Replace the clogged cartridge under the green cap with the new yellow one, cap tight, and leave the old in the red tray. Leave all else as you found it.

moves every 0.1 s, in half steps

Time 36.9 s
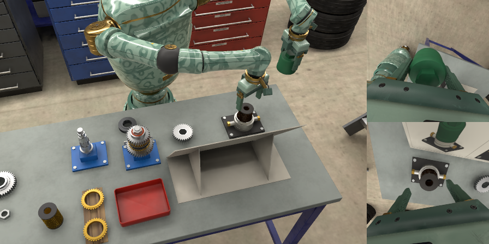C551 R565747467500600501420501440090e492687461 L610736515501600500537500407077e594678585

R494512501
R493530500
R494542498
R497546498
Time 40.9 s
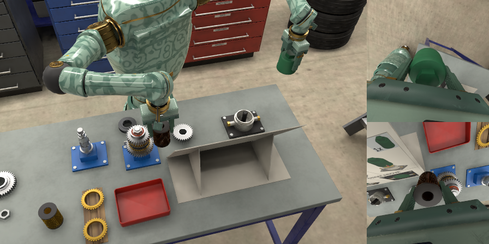C551 R483731416501600501403501476056e412679431 L610736515501600500537500407077e594678585

R439558403499514502500
R445564402498512499500
R453566407498512499500
R461564417497512501500
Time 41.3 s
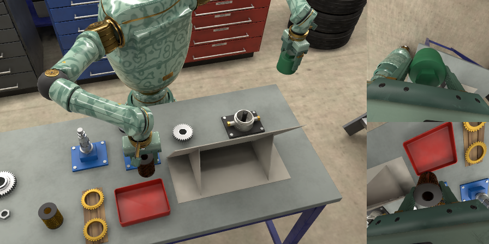C551 R471744395501600501401501486056e407686430 L610736515501600500537500407077e594678585

R472554434497508501500
R481540452497506501500
R490522475
hold
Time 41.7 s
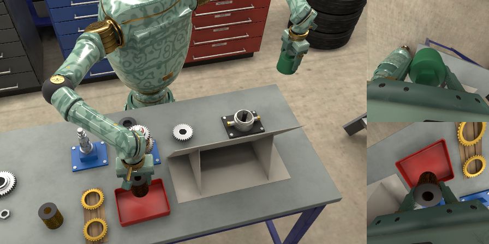C551 R467753385501600500400501490056e409690429 L610736514501600500537500407077e594678585

hold
hold
R497518493
R498536489
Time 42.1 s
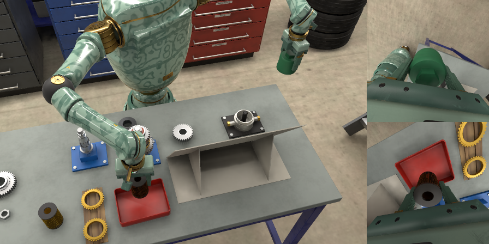C551 R467755384500600500400500490056e410690429 L610736515501600500537500407077e594678585

R498544492
R499544497
R500536500
R499526502
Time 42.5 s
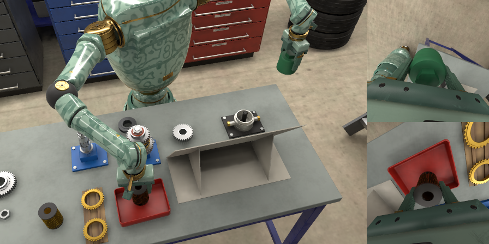C551 R466765383500600500400500490056e411694428 L610736515501600500537500407077e594678585

R499516502
R500510500
hold
hold
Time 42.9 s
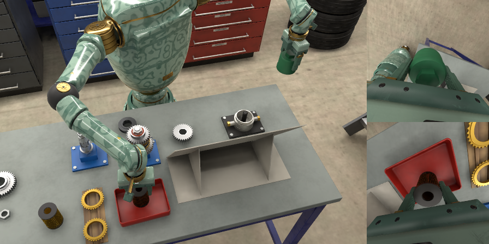C551 R467767383500600500400500490056e412696428 L610736515501600500537500407077e594678585

hold
R499502502501502498534
hold
hold
